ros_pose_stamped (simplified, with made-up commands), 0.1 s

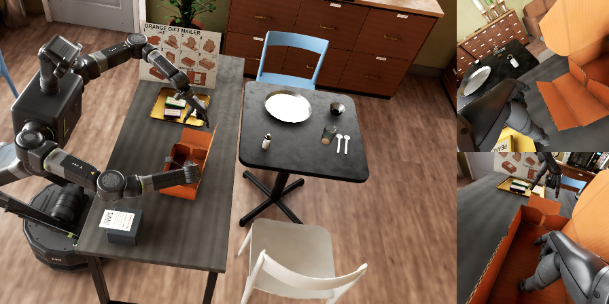R 585 -49 16, -36 7 -93, 23 97 -1, 60, tips 16 -3 124, 14 101 125, 6 43 74, -10 40 66, -21 39 60. L 605 237 72, -2 -21 -98, -100 8 0, 72, tips 15 12 123, 15 -106 123, 6 -44 74, -10 -40 66, -21 -39 59. Base. Camera 738 -1106 1385, 2 67 -74, 99 11 13
right_pose: {position: {x: 0.5852, y: -0.0492, z: 0.0157}, orientation: {x: -0.114, y: -0.976, z: -0.016, w: 0.185}}
right_gripper: {position: 0.0597}
right_thumb: {thumb_x: 0.0158, thumb_y: -0.0028, thumb_z: 0.1244}
right_index: {index_x: 0.0143, index_y: 0.1006, index_z: 0.1248}
right_middle: {middle_x: 0.0061, middle_y: 0.0432, middle_z: 0.0743}
right_ring: {ring_x: -0.0098, ring_y: 0.0404, ring_z: 0.0659}
right_little: {little_x: -0.0210, little_y: 0.0395, little_z: 0.0598}
left_pose: {position: {x: 0.6047, y: 0.2366, z: 0.0716}, orientation: {x: 0.675, y: -0.730, z: 0.069, w: 0.078}}
left_gripper: {position: 0.0715}
left_thumb: {thumb_x: 0.0147, thumb_y: 0.0118, thumb_z: 0.1231}
left_index: {index_x: 0.0153, index_y: -0.1056, index_z: 0.1234}
left_middle: {middle_x: 0.0062, middle_y: -0.0438, middle_z: 0.0744}
left_ring: {ring_x: -0.0097, ring_y: -0.0399, ring_z: 0.0658}
left_little: {little_x: -0.0213, little_y: -0.0389, little_z: 0.0594}
base: {forward: 0.0000, left: 0.0000, turn_left: 0.000}

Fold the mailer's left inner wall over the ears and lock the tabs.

right_pose: {position: {x: 0.5826, y: -0.0528, z: -0.0009}, orientation: {x: -0.114, y: -0.976, z: -0.017, w: 0.187}}
right_gripper: {position: 0.0602}
right_thumb: {thumb_x: 0.0095, thumb_y: -0.0043, thumb_z: 0.1236}
right_index: {index_x: 0.0143, index_y: 0.0971, index_z: 0.1242}
right_middle: {middle_x: 0.0061, middle_y: 0.0435, middle_z: 0.0737}
right_little: {little_x: -0.0217, little_y: 0.0392, little_z: 0.0591}
left_pose: {position: {x: 0.6050, y: 0.2364, z: 0.0686}, orientation: {x: 0.671, y: -0.733, z: 0.072, w: 0.085}}
left_gripper: {position: 0.0703}
left_thumb: {thumb_x: 0.0148, thumb_y: 0.0099, thumb_z: 0.1236}
left_index: {index_x: 0.0149, index_y: -0.1001, index_z: 0.1244}
left_middle: {middle_x: 0.0062, middle_y: -0.0437, middle_z: 0.0745}
left_ring: {ring_x: -0.0098, ring_y: -0.0399, ring_z: 0.0655}
left_little: {little_x: -0.0211, little_y: -0.0389, little_z: 0.0595}
base: {forward: 0.0000, left: -0.0001, turn_left: 0.000}
